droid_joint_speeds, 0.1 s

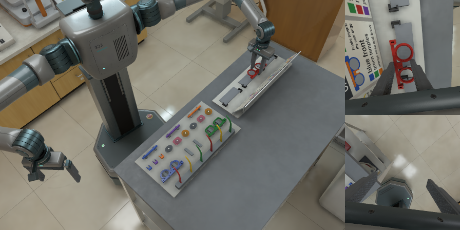R joints 112 73 -98 109 -79 100 -103, 503 -468 267, 0 0 -100, -64 -77 0, 128. L joints 102 87 -116 98 89 -76 -70, 456 636 66, 0 0 -100, -99 -17 0, 41. Torso joints 742. Base. Camera 1179 -359 1316, -50 30 -81, 59 80 -7

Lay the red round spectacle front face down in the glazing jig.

[0.00, 0.00, 0.00, 0.00, 0.00, 0.00, 0.00, 0.00, -0.11, 0.10, 0.09, -0.59, 0.12, 0.02, -0.69, 0.99, 0.000, 0.000, 0.000, 0.00]
